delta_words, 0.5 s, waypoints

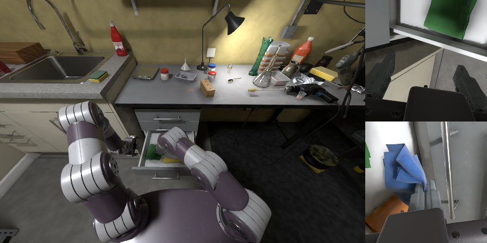R -125 778 537, 0 61 80, 0 -80 61, 5. L -305 711 420, 4 85 52, -6 52 -85, 93. Base. Head 0 48. Camera 1294, 0 74 67, 100 0 0

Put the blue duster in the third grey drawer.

R left 1 down 49 away 39 tipaway 12 close 5
